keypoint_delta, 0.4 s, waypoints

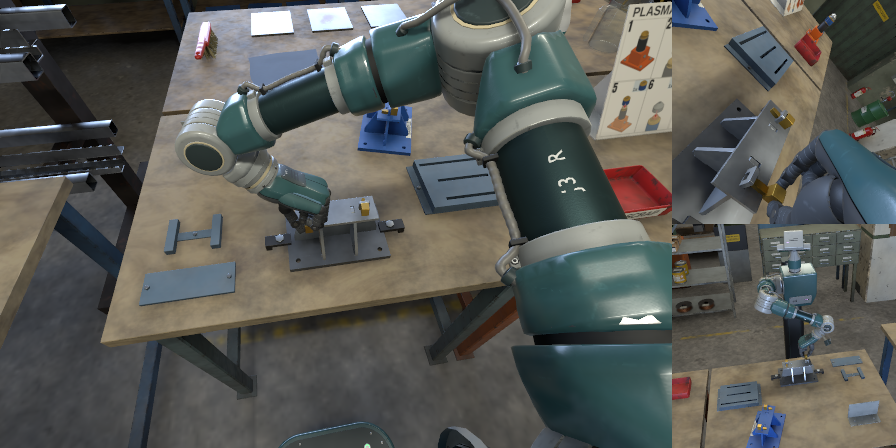R -46 451 323, 4 99 -14, 99 -2 17, 4, tips 15 33 124, 16 57 125, 7 45 63, -10 42 56, -22 42 51. Base. Head -10 54. Camera 555, 0 81 59, 100 0 0

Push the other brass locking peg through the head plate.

R500501504504499502495499500t501507498i502492497m500500500r500500500l500500500 E500500
